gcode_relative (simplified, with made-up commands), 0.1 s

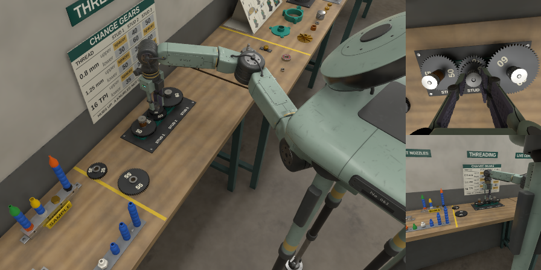R 818 129 89, 0 0 -100, 20 -98 0, 29. Base. Camera -24 648 1015, 48 -44 -76, -68 -73 0

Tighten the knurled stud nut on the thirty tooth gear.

G91 G1 X0.0 Y0.0 Z0.0 A0.0 B0.0 C-11.6 S19.4
